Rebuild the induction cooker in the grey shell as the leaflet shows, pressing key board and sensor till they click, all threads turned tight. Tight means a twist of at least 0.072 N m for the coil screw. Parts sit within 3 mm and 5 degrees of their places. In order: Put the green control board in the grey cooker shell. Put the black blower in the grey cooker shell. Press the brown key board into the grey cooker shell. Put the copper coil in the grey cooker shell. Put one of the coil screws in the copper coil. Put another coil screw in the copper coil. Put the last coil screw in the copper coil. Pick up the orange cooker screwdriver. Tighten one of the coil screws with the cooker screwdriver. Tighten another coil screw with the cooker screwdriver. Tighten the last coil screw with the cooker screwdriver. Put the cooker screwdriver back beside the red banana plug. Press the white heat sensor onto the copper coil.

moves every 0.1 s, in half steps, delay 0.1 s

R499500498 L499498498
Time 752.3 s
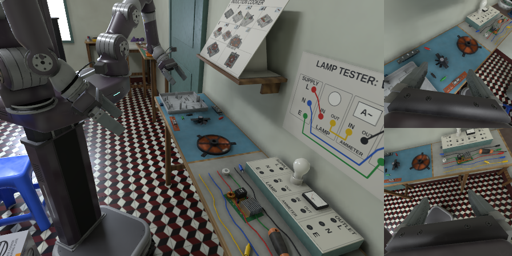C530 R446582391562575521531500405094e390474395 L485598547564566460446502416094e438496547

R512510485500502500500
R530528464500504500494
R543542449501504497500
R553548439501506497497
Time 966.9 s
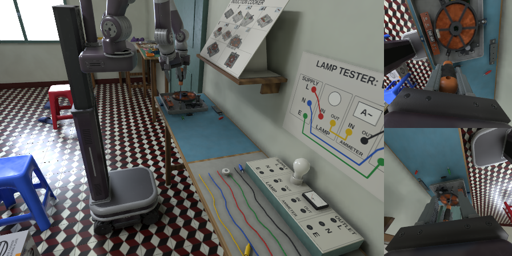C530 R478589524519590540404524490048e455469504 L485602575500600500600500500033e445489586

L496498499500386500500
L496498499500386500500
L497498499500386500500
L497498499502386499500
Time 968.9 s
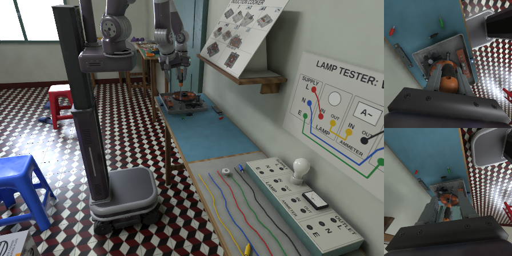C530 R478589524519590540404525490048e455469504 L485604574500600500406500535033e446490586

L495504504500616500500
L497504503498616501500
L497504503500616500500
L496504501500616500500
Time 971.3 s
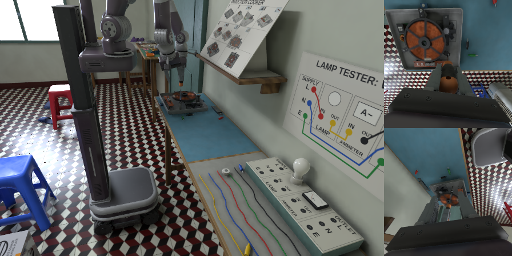C530 R478589524519590540404524490048e455469504 L485604575500600500511500401033e446490586

L494492502500408500500
L494496502500390500500
L496496501500388500500
L496498501500386500500
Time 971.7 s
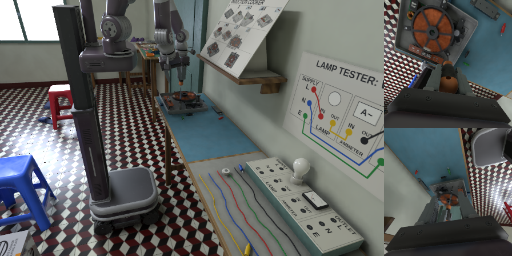C530 R478589524519590540404525490048e455469504 L485603575500600500563500423033e446489586

L497498503502386499500
L496498501502384499500
L496498499500386500500
L494498500500386500500
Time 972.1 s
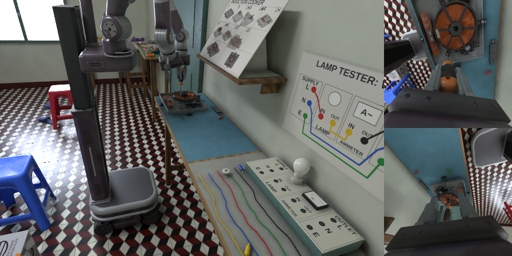C530 R478589524519590540404524490048e455469504 L485602575500600500600500500033e445489586

L496498501500386500500
L498498501500386500500
L498498501500386500500
L497498499499386498500
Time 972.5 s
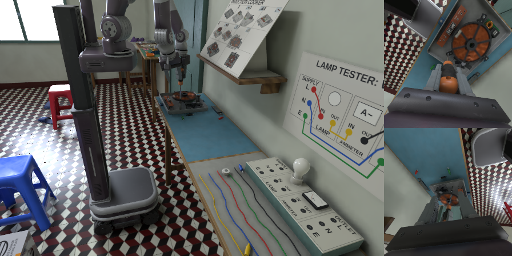C530 R478589524519590540404524490048e455469504 L485602575500600500564500577033e445489586

L497498499499386498500
L496498499500386500500
L496498501500386500500
L498498501500386500500
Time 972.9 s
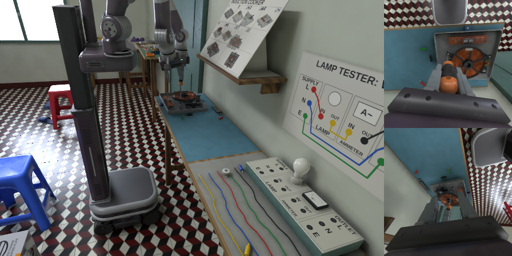C530 R478589524519590540404524490048e455469504 L485602574500600500482500598033e445489586

L500498500500386500500
L500498500500386500500
L498498501501384497500
L498498501501386497500
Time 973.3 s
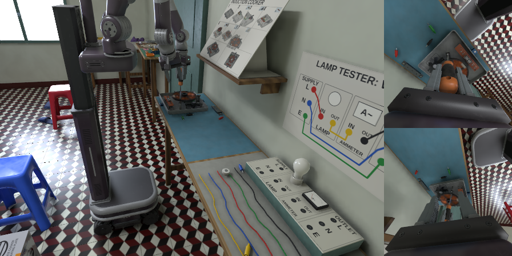C530 R478589524519590540404524490048e455469504 L485603574499600500413500549033e446489586

L499500503500394500500
L499506503500434500500
L498512501499484498500
L496510501500540500500
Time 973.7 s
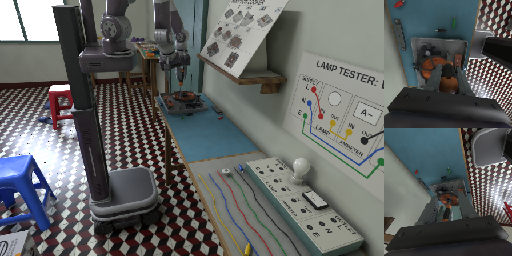C530 R478589524519590540404524490048e455469504 L485603574500600500402500479033e446490586

L496504501500582500500
L494504502500598500500
L494504502500604500500
L496504501500606500500
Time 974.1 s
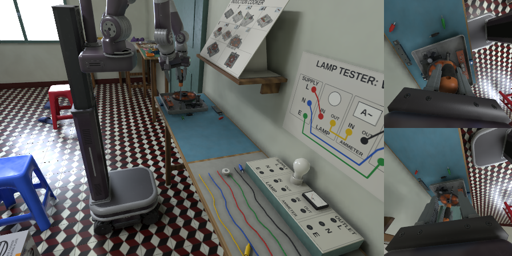C530 R478589524519590540404525490048e455469504 L485604574500600500404500527033e446490586

L497504503500600500500
L497504503500564500500
hold
hold
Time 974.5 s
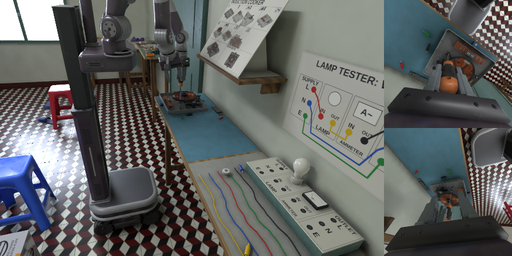C530 R478589524519590540404525490048e455469504 L485604574500600500438500579033e446490586

hold
L496486501500492500500
L496470501499484498500
L497460492500502494500
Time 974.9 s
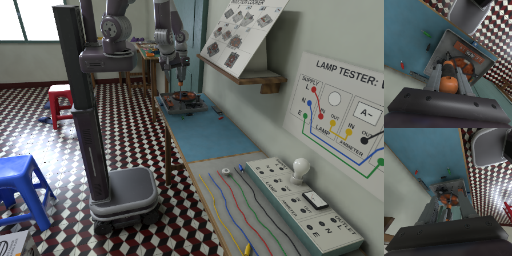C530 R478589524519590540404524490048e455469504 L485602574500600500436500577033e446490586

L496464482503528490500
L495480474504546486500
L496496470502556482500
L498500469500560483500
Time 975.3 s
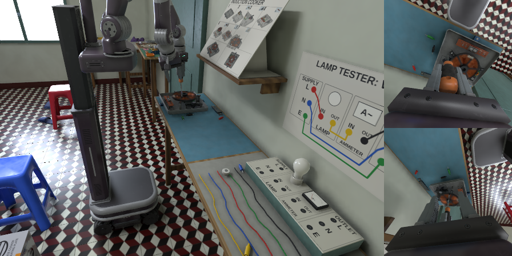C530 R478589524519590540404525490048e455469504 L485597570509600500456504590033e441484584

L496500470500560483500
L495500468502560482500
L494500466502560482500
Re498500501 L494500466502560482500e497496486
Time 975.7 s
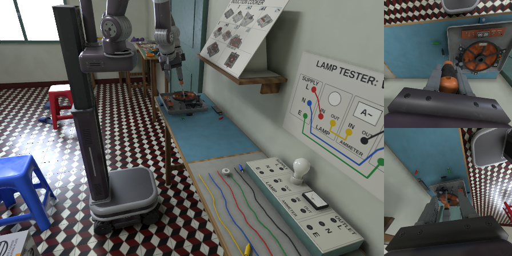C530 R478589524519590540404524490048e455469504 L484597562522597495502505600033e437483581

L493502467502560482500
L494500464502560482500
L493500467502560480500
L492500465500560481500
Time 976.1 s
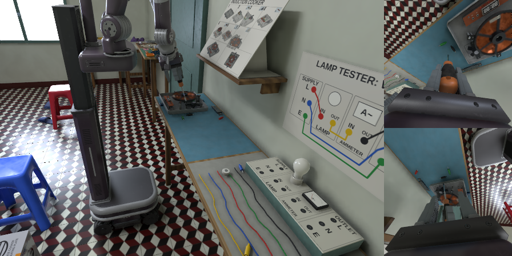C530 R478589524519590540404524490048e455469504 L484598554531594484548499588033e437483578

L492502465500560483500
L490502465502560482500
L490500465502560482500
L490498465502558482500
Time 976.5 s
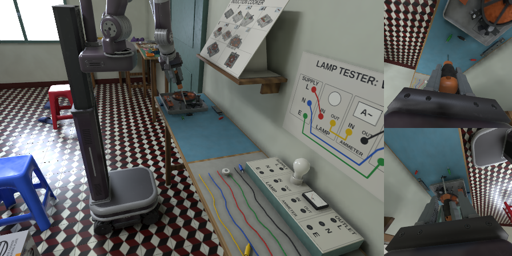C530 R478589524519590540404524490048e455469504 L483599546533590471581488557033e438483576

L490500465502558482500
L491500469500554483500
L491500475499546485500
L493498487499526492500
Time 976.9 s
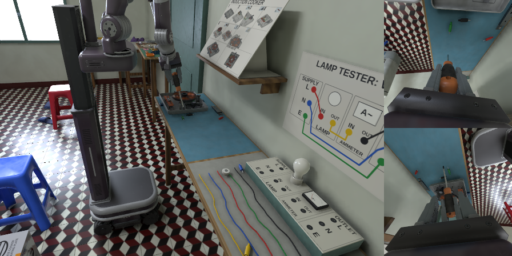C530 R478589524519590540404524490048e455469504 L481599538529586459595476518033e440485575

hold
hold
hold
R502518512497502499500
R507540521494502500500
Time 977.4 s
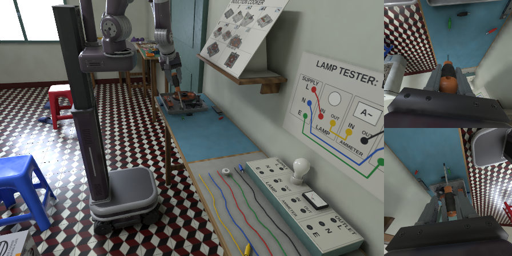C530 R478589524519590540404524490048e455469504 L481599537528586457596474511033e440486575

R509548525494500500500
R509548525
R507544521497502499500
R505536515
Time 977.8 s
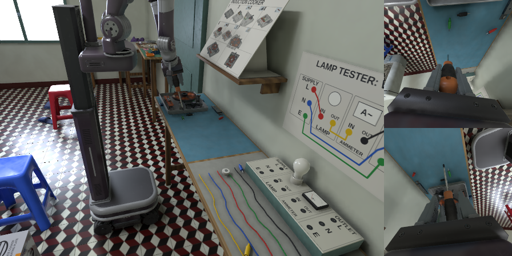C530 R480600528518591537403524489048e461478508 L481599537528586457596474511033e440486575

R503528514
R501520510 L496498501
R500510506
hold
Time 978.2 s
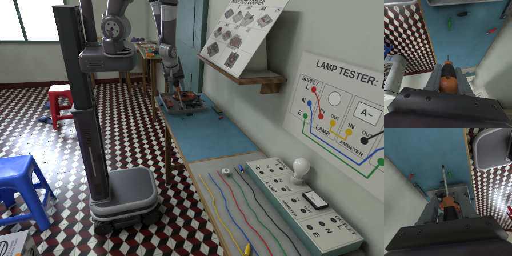C530 R482607531519591536403524490048e465485511 L481599537528586457596474511033e440486575

hold
R496498501499500498460
R498498501499500498460
R498498501500500500460
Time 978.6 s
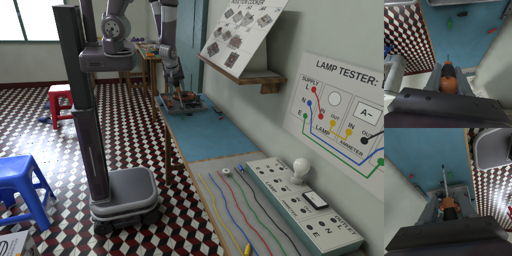C530 R482607531520591536404525490047e465485511 L481599537528586457596474511033e440486575

R496498501500500500490
R496498501500500500490
R496498501500500500490
hold
